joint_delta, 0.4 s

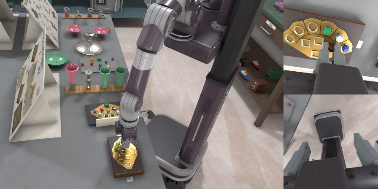R joints -23 7 15 120 0 38 23, 342 -68 334, 0 0 -100, 0 -100 0, 94. L joints 96 55 34 71 0 21 -50, 20 607 54, 0 0 -100, 71 -70 0, 12. Torso joints 784. Base. Camera -296 1208 906, 32 -68 -66, -84 -52 13

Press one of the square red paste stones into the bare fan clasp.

R496501499498498502506500 L500524497482500497500488 B500500500
